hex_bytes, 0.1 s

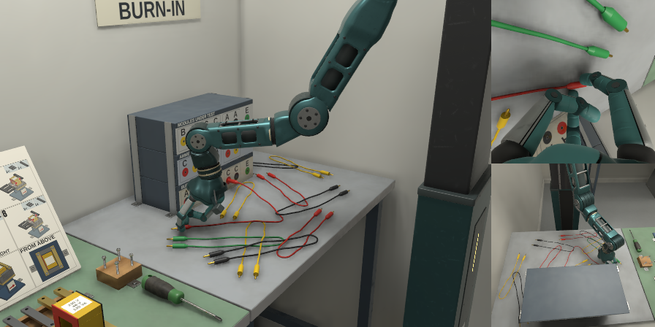R -153 578 1147, -45 89 5, -89 -45 10, 30, tips 0 30 107, 17 10 152, -17 10 152. Base. Camera 1441, 0 34 94, 100 1 0

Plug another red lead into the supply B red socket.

7C682F75D8007E6833CCD800800800800800800800800800800800800
